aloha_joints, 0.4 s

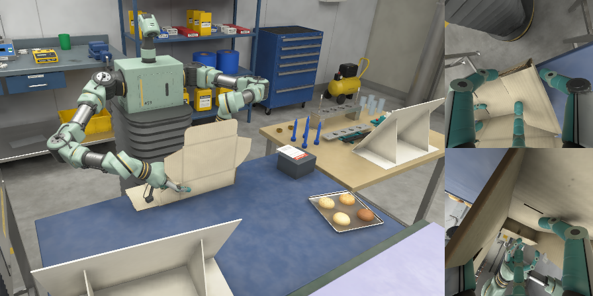R joints 63 41 -64 85 -80 67 12, 561 -87 48, 7 86 -51, -100 10 2, 78, tips 0 -48 147, 39 23 146, -41 24 147. L joints 92 28 -87 94 -111 110 123, 477 89 80, -18 -14 -97, -6 99 -14, 79, tips 0 48 147, 40 -25 146, -41 -24 146. Torso joints 295. Base. Camera 1528 -530 764, -75 47 -47, 51 86 4
[1.598, 0.494, -1.511, 1.641, -1.944, 1.925, 2.150, 0.55, 0.000, 0.048, 0.147, 0.040, -0.025, 0.146, -0.041, -0.024, 0.146, 1.096, 0.724, -1.126, 1.479, -1.393, 1.166, 0.215, 0.55, 0.000, -0.048, 0.147, 0.039, 0.023, 0.146, -0.041, 0.024, 0.147, 0.295, 0.000, 0.000, 0.000]

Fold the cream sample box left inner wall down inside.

[1.621, 0.434, -1.557, 1.446, -1.893, 1.983, 1.986, 0.56, 0.000, 0.048, 0.147, 0.041, -0.024, 0.146, -0.043, -0.020, 0.147, 1.064, 0.722, -1.126, 1.471, -1.392, 1.150, 0.180, 0.75, 0.000, -0.044, 0.146, 0.086, 0.032, 0.136, -0.041, 0.024, 0.147, 0.294, 0.000, 0.000, 0.000]
